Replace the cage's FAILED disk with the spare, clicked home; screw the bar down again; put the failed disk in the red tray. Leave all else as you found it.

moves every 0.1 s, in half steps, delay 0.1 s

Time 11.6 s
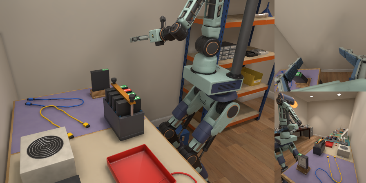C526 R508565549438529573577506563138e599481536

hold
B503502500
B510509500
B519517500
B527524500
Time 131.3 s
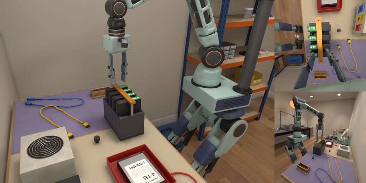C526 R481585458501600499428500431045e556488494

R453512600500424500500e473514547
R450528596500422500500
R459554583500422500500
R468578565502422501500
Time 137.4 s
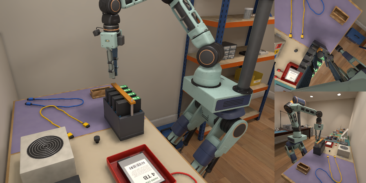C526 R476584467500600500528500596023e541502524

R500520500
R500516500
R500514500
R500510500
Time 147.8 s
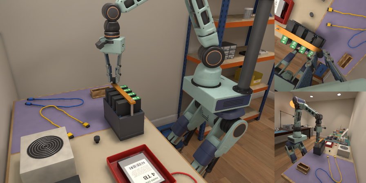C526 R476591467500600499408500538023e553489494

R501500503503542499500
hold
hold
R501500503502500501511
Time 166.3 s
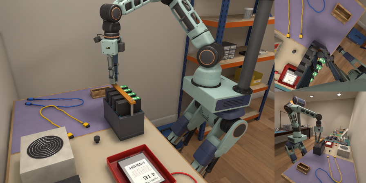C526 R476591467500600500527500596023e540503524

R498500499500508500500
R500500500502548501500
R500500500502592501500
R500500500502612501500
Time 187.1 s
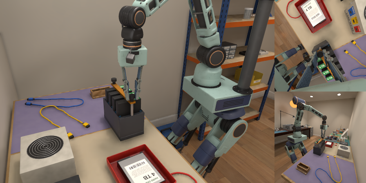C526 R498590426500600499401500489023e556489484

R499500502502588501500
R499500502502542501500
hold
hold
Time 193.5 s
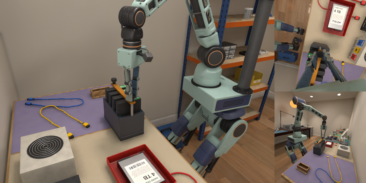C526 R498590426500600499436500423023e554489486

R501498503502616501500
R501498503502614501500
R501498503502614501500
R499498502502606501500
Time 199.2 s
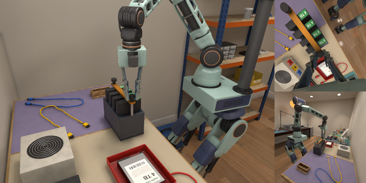C526 R498590426501600499600499502023e540497499

R500500504502614504500
R501500506502614504500e527484477
R501500506502616504500
R502500504503616502500
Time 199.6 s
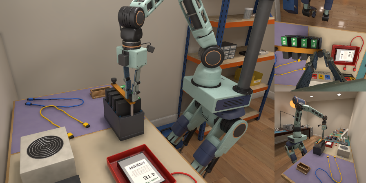C526 R497590426501600499557499418023e548492492

R502500504503614502500
R502500504503616502500
R502500504503616502500
R502500504503616502500
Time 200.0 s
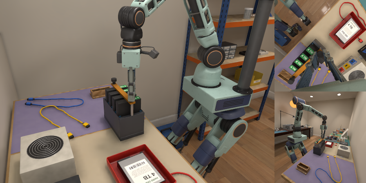C526 R497590426500600499484499401023e552490489

R501500503503614502500e511496486
R502500501502614501500
R502500501502614501500
R502500501502614501500
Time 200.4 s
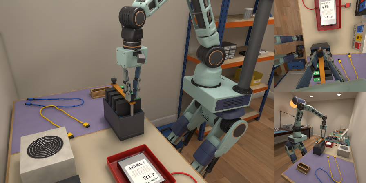C526 R498590426500600499414500449023e555489485

R502500501502614501500
R499500502502618501500
R499500502502590501500
R499500502502540501500
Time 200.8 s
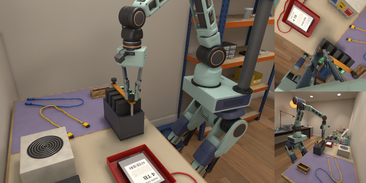C526 R498591426500600500405501530023e558488482

hold
hold
R499500502502500501511
hold
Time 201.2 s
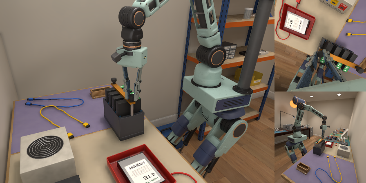C526 R498591426501600500408501540023e558488481

hold
hold
R501500498500492500500
R500500500500452500500e492502512
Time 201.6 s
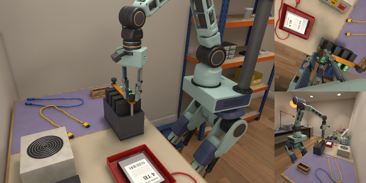C526 R498591426500600500408500538034e558488481

R500500500500408500500
R500500500499390497500
R501500498499384497500
R500500500501384498500
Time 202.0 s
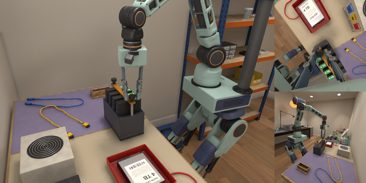C526 R498590426500600500404500473034e556489483

R500500500500384500500
R498500499498384499500e484504521
R500500500501386498500
R499500502501386498500
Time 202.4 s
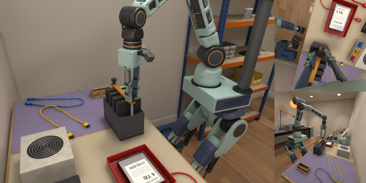C526 R498590426500600500459500409034e554489486

R501498498501384498500
R500498500501386498500e479510522
R500500500499386497500
R499500502499386497500
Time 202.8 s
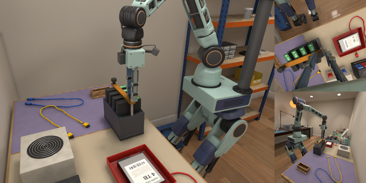C526 R498590426500600500553500415034e549492492

R500500500501386498500
R501500498501384498500e472516525
R501502498499384497500
R500502500499384497500
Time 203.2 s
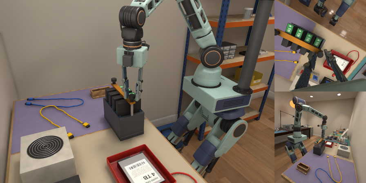C526 R498590426500600500597500475034e545494495

R500500500500384500500e467524529
R500500500500384500500
R500500500501386498500
R501500498501386498500
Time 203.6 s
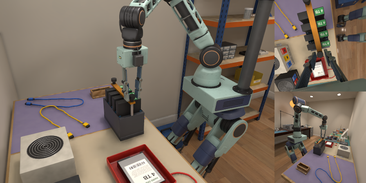C526 R498590426500600500581500559034e538499502

R501502498499386497500e460538526
R500502500499384497500
R498500499501392498500
R501500498500432500500e476524511
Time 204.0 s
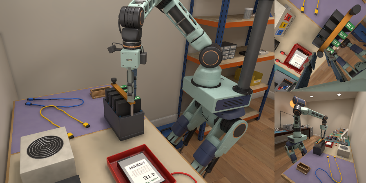C526 R497589426500600500508500600034e529507507

hold
R501500503500498500500
R500500500
R500500500500500500466
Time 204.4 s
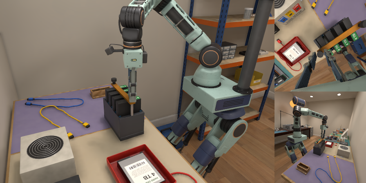C526 R498589426500600500488500599034e527509509

hold
hold
hold
hold
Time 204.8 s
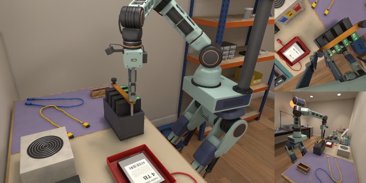C526 R498589426500600500488500599024e527509509

hold
R500500500500508500500
R500500500500550500500
R500500500500592500500
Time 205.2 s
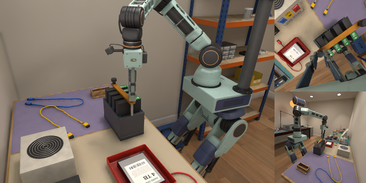C526 R498589426500600500495500600023e527509508

R500500500501612503500e535464479
R500500500501614503500
R499500502501616503500
R501500503501614503500
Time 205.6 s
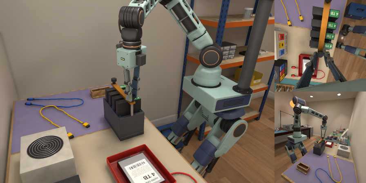C526 R498590426501600500579500562023e536500503

R501500503501614503500
R501500503501614503500
R501500503502614504500e532480473
R501500503502614504500
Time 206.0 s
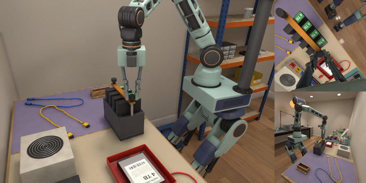C526 R498590426501600499600499491023e542495498

R501500503502616504500
R501500503502616504500
R501500503503614502500
R501500503503616502500e520490480
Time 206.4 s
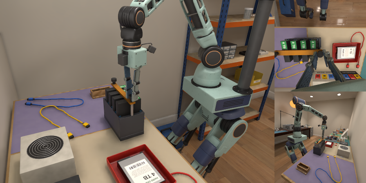C526 R497590426501600499557499418023e548492492

R501500503503616502500
R501500503503616502500
R501500503503616502500
R501500503503618502500
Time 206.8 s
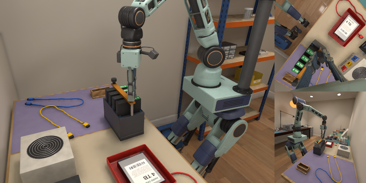C526 R497590426500600499475499403023e552490488

R501500503502618501500
R501500503502616501500e508498488
R501500503502616501500
R501500503502618501500
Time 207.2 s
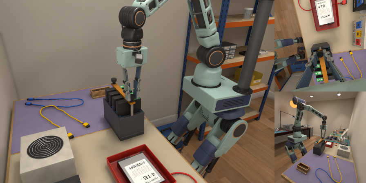C526 R497590426500600500410500457024e555489485

R502500501501620503500
R500502500499610502500
R500502500499570502500
R498500499
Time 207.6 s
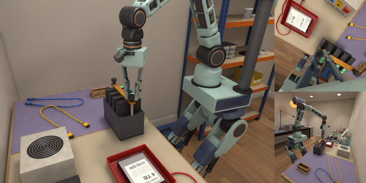C526 R498591426500600500407500537023e558488481

R497500501500506500500
hold
R497500501500504500517
hold
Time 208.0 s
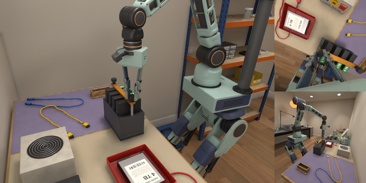C526 R498591426500600500408500539025e558488481

hold
hold
hold
hold
Re509498486
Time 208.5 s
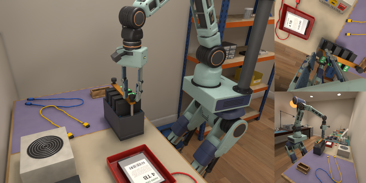C526 R497591426500600500408500540040e558488481

Re516498479
Re516498479
Re515498481
R500498500e515498481
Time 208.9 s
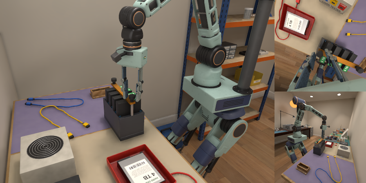C526 R497591426500600500408500540040e561488478

R501486498500500500540e515498488
R500464500500500500540
R501448503496494507540
R502442501487486520540
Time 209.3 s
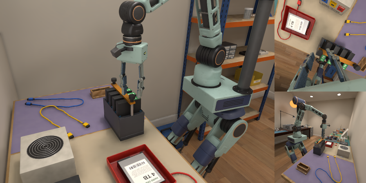C526 R497586426500600499408500540057e564487476

R505440503481480533540
R510446506478476538532
R514452509480474539500
R517456511481476540500
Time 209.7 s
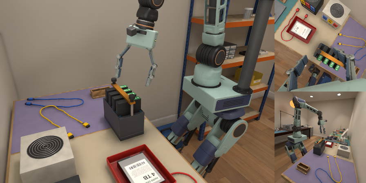C526 R499573427476596483405481526110e580482488

R519462512485480535500
R517470511489486524500
R510482506494492513500
hold
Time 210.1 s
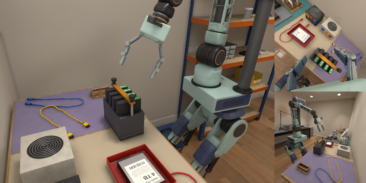C526 R503566430458585469409462517110e599481501

R500500500500500500500
hold
hold
hold
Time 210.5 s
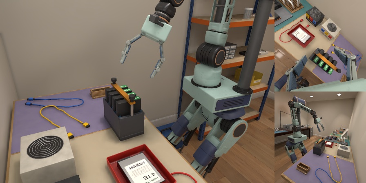C526 R503565430458585469409461516110e600481502

hold
hold
hold
hold
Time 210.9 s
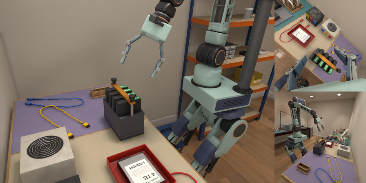C526 R503565430458585469409461516110e600481502

hold
hold
hold
hold
